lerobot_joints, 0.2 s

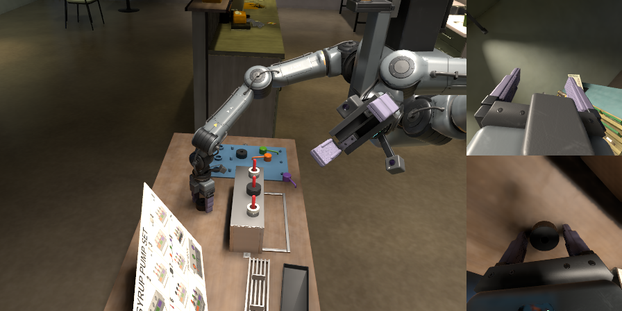R joints 79 6 -127 48 -53 15 108, 584 -142 796, 0 0 -100, -54 84 0, 72. L joints 20 129 -5 130 -65 -63 116, 434 584 1490, 64 74 22, 55 -25 -80, 94. Torso joints 479. Base. Camera 671 1030 1748, -14 -84 -53, -99 15 3
{"right_j1.pos": 78.9, "right_j2.pos": 6.1, "right_j3.pos": -127.2, "right_j4.pos": 48.5, "right_j5.pos": -53.0, "right_j6.pos": 15.3, "right_j7.pos": 108.1, "right_grip.pos": 76, "left_j1.pos": 20.0, "left_j2.pos": 129.1, "left_j3.pos": -4.9, "left_j4.pos": 129.7, "left_j5.pos": -65.3, "left_j6.pos": -62.8, "left_j7.pos": 115.5, "left_grip.pos": 100, "t1.pos": 478.5, "forward.pos": 0.0, "left.pos": 0.0, "turn_left.pos": 0.0}

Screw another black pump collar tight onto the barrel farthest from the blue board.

{"right_j1.pos": 78.9, "right_j2.pos": 6.2, "right_j3.pos": -127.2, "right_j4.pos": 48.5, "right_j5.pos": -53.0, "right_j6.pos": 15.3, "right_j7.pos": 108.1, "right_grip.pos": 49, "left_j1.pos": 20.0, "left_j2.pos": 129.1, "left_j3.pos": -4.9, "left_j4.pos": 129.7, "left_j5.pos": -65.3, "left_j6.pos": -62.8, "left_j7.pos": 115.6, "left_grip.pos": 100, "t1.pos": 478.5, "forward.pos": 0.0, "left.pos": -0.1, "turn_left.pos": 0.0}
